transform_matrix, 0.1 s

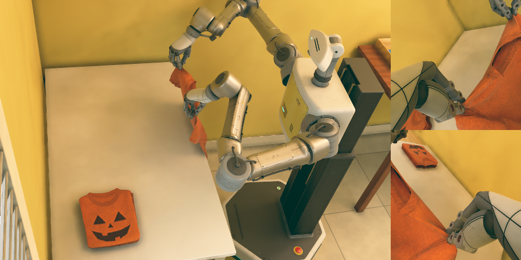R 543 -314 1039, 0 0 -100, 88 47 0, 0, tips 17 43 134, 26 53 135, 8 52 135, -11 52 132. L 519 -27 1040, 0 0 -100, -90 44 1, 0, tips 17 -42 135, 26 -54 136, 4 -51 135, -11 -51 132. Base. Camera 857 1284 2365, -18 -66 -72, -98 14 12
right matrix: -0.472 0.882 0.003 0.543 0.882 0.472 0.002 -0.314 0.000 0.004 -1.000 1.039; gripper: 0.000; thumb: 0.017 0.043 0.134; index: 0.026 0.053 0.135; middle: 0.008 0.052 0.135; ring: -0.011 0.052 0.132
left matrix: -0.443 -0.896 -0.004 0.519 -0.896 0.443 0.005 -0.027 -0.002 0.006 -1.000 1.040; gripper: 0.000; thumb: 0.017 -0.042 0.135; index: 0.026 -0.054 0.136; middle: 0.004 -0.051 0.135; ring: -0.011 -0.051 0.132
base: 0.000 0.000 0.000

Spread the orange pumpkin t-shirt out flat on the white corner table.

right matrix: -0.472 0.882 0.003 0.547 0.882 0.472 0.001 -0.314 0.000 0.003 -1.000 1.036; thumb: 0.022 0.080 0.114; index: 0.019 0.031 0.124; middle: 0.005 0.040 0.129
left matrix: -0.435 -0.900 -0.005 0.523 -0.900 0.435 0.006 -0.027 -0.003 0.007 -1.000 1.037; thumb: 0.023 -0.081 0.114; index: 0.019 -0.031 0.124; middle: 0.006 -0.040 0.128; ring: -0.011 -0.052 0.132
